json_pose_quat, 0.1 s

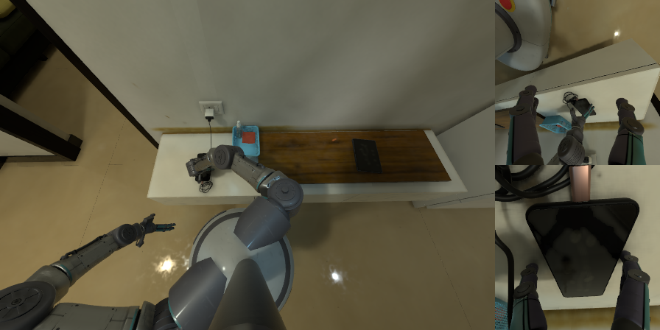R 427 -127 13, 25 -23 -94, 67 74 0, 83, tips 0 -51 96, 8 50 96, -8 55 95. L 310 139 149, 9 -41 -91, 95 30 -4, 83, tips 0 50 96, 8 -50 97, -8 -49 97. Camera 22 -43 831, 29 -30 -91, -72 -69 0
{"right": {"position": [0.427, -0.127, 0.013], "rotation": [0.162, 0.353, 0.919, -0.062], "gripper": 0.083, "thumb": [0.000, -0.051, 0.096], "index": [0.008, 0.050, 0.096], "middle": [-0.008, 0.055, 0.095]}, "left": {"position": [0.310, 0.139, 0.149], "rotation": [0.162, 0.574, 0.790, -0.143], "gripper": 0.083, "thumb": [0.000, 0.050, 0.096], "index": [0.008, -0.050, 0.097], "middle": [-0.008, -0.049, 0.097]}}

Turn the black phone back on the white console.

{"right": {"rotation": [0.161, 0.353, 0.920, -0.062], "index": [0.008, 0.049, 0.096], "middle": [-0.008, 0.049, 0.096]}, "left": {"index": [0.008, -0.049, 0.097], "middle": [-0.008, -0.050, 0.097]}}
